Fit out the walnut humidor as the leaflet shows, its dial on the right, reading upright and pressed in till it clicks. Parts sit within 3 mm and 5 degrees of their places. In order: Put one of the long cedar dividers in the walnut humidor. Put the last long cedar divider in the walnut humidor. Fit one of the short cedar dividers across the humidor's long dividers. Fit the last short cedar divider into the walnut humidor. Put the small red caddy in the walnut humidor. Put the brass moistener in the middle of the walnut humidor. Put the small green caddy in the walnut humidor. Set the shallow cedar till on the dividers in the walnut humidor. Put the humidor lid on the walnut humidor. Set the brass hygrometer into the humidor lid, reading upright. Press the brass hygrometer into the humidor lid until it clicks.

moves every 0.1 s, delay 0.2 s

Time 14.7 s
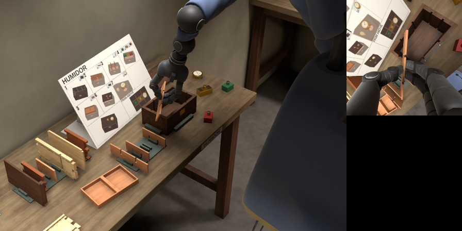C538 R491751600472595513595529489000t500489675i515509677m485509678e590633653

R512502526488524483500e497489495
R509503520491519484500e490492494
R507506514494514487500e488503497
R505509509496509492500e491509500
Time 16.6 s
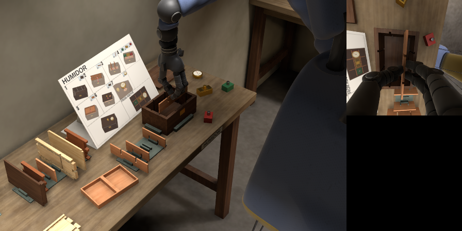C538 R499759616508600494580491440000t500489675i515509677m485509678e589637654

R501503498
R500502499
hold
hold
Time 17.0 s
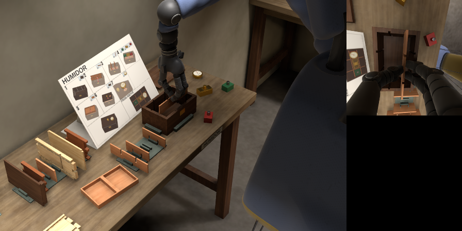C538 R499761616508600494580491440000t500489675i515509677m485509678e589638654

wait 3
R500500498
R501502499
R501504499500499500500
R500506499
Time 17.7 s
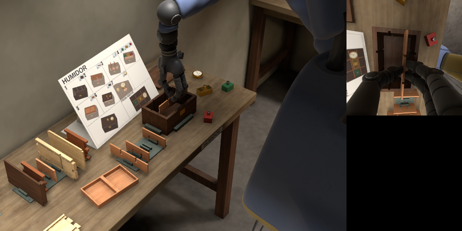C538 R499762616508600494580491440000t500489675i515509677m485509678e589638654

R500510498
R500513498
R500513498
R500512498
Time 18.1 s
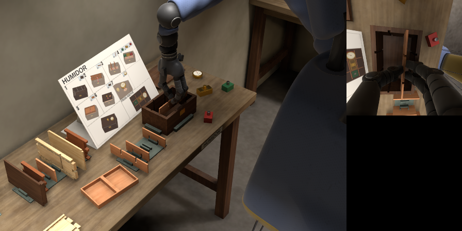C538 R499765616508600494580490441000t500489675i515509677m485509678e588640655

R500508499
R500505499
hold
hold
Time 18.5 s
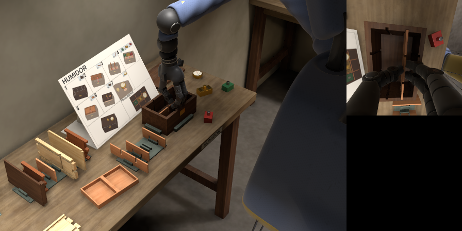C538 R499771616508600494580490441000t500489675i515509677m485509678e587644655

hold
Rt500518491i500486493m500485493
Rt500500501i500499500m500499500
Rt500499500i500501500m500501500
Rt500498500i500502500m500502500
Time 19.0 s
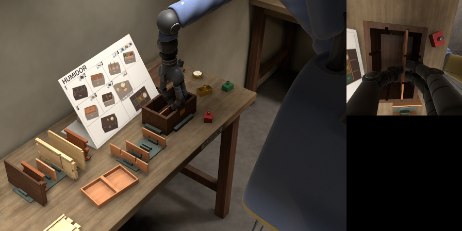C538 R499771616508600494580491441000t500488676i515510678m485509678e587644656

Rt500497499i500503500m500503500
Rt500494499i500507499m500508499
Rt500494500i500506500m500507500
Rt500497500i500506500m500507500
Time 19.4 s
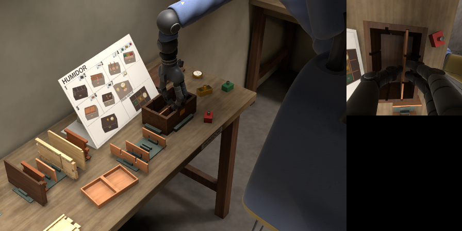C538 R499771616508600494580491441006t500484676i515513678m485512678e587644656

Rt500499501i500505501m500506501
Rm500506501
Ri500504501
hold
R501496498i500504502m500506502
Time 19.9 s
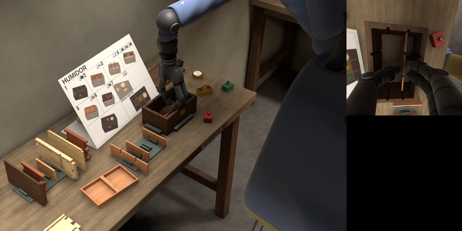C538 R499771616508600494580490441015t500480677i515517677m485517677e587644656

R501491497
R500482496500499501500i500504501e505489499
R498471494501497503500i500500499
R492469485504490508500i500498499m500498500
R485479471508480515500m500496499
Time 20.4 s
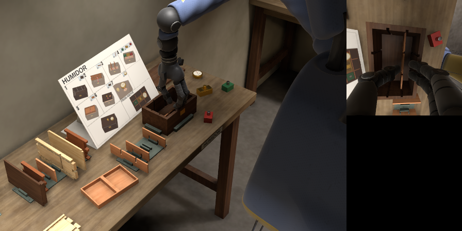C538 R499768616507600494580491441019t500480677i515521679m485522679e588642655

R479489460511473518500i500498500
R475493453513468518500e487490491
R472495448514466516500e475489485
R469496445514464512500e466491481
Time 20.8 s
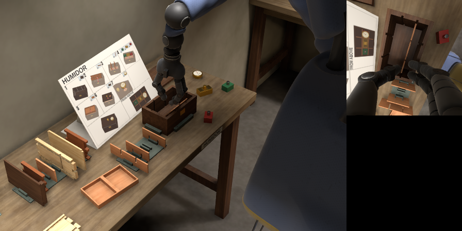C538 R493759606489599504592511463017t500480677i515519678m485519678e589635653

R466498443512463506500e457494476
R464499442510462499500e449495469
R465501443507464492500e446499465
R468503449505468486500e444507463
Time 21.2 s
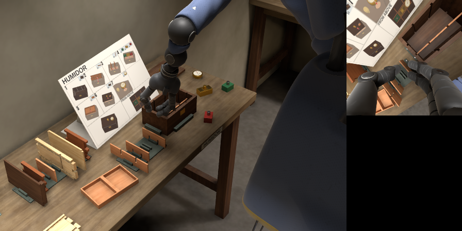C538 R480757584469594512594529516016t500480677i515519678m485519678e574630644

R470505454504472483500e444506458
R473506458502475480500e444503451
R476508462500478480500e447503448
R482513472500484484500e458509458
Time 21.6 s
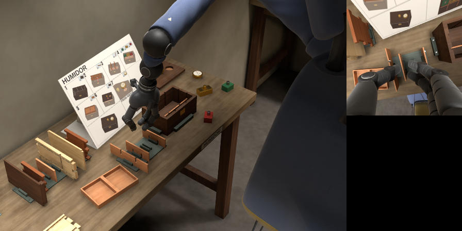C538 R467759563481598507579510560016t500480677i515518678m485519678e550630627

R489518483500489490500
R496518492
R499513497499499499500
R501508499500500500500
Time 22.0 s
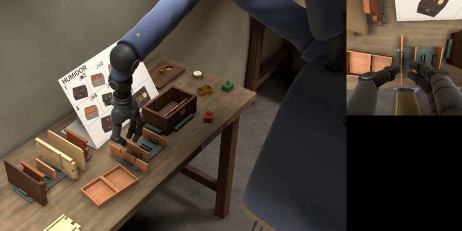C538 R459765551503600506562493578016t500480677i515518678m485519678e533632609

R501505500
hold
R500500499
hold
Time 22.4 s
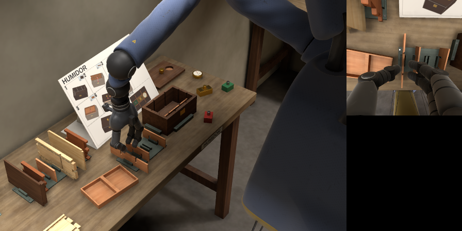C538 R459769550504600506560493579016t500480677i515518678m485519678e530635608

hold
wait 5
R501504500
R501510500
R501518500
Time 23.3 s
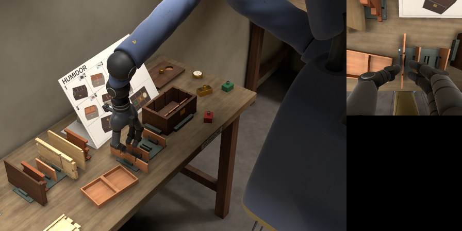C538 R459770550504600506560493579016t500480677i515518678m485519678e530635608

R500522499
R500519498
R500511499
R501504499
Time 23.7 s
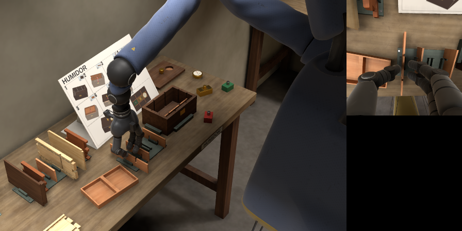C538 R459778551504600506560493579016t500480677i515518678m485519678e529640609

hold
hold
hold
Rt500505500i500495500m500495500
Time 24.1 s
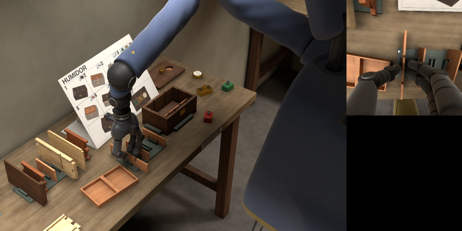C538 R459780551504600506560493579016t500480677i515518678m485519678e528642609

hold
Rt500505500i500495500m500495500
Rt500505500i500495500m500495500
Rt500505500i500495500m500495500
Rt500505500i500495500m500495500
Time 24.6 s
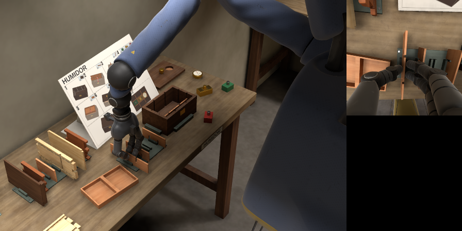C538 R459780551504600506560493579006t500485677i515514678m485514678e528642609

Rt500506497i500495498m500495498
R500500499t500520490i500485493m500485493
Rt500532480i500475486m500476486
Rt500535477i500473484m500473485
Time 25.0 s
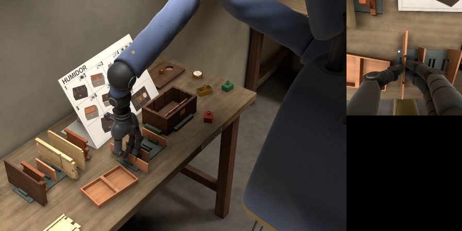C538 R459780551504600506560493579001t500488677i515511678m485511678e528642609

R500496499i500472485
R500491499t500534479m500473486
R501482499
R501472499
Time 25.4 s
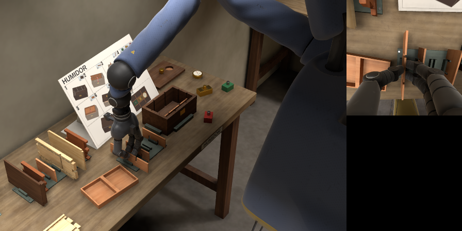C538 R459779551504600506560493579000t500489676i515510677m485510677e528642609

R502460502500502502500
R504449507500506505500e523469511
R510451518500513510500e537458519
R517464531500522517500e551455528
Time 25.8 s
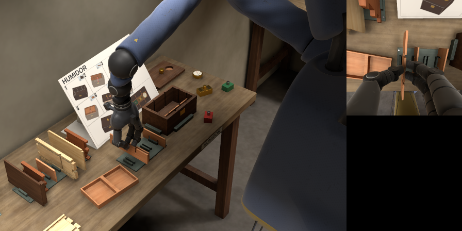C538 R460766552502600506562494578000t500489676i515510677m485510677e532635610

R523477542499528521500e560472542
R526484547497531521500e562494552
R526488551495533518500e561507553
R526492554493534513500e558511547
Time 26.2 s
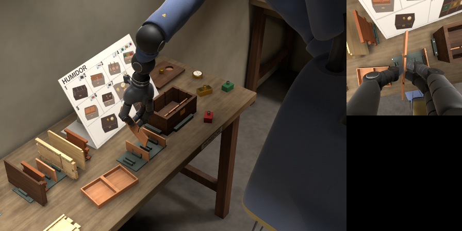C538 R466752566480598508583513554000t500489676i515510677m485510677e551619621

R526496556492535508500e554512540
R527498557491536502500e548513533
R526500557490535496500e540507523
R524502556488534489500e529504515
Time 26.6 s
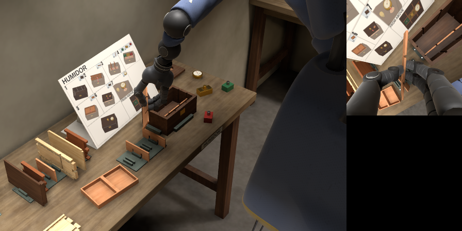C538 R477750590468594511595532505000t500489676i515510677m485510677e576622641

R521503551487531485500e517506510
R517503543488526483500e504509506
R513504534490520483500
R509507524493515486500
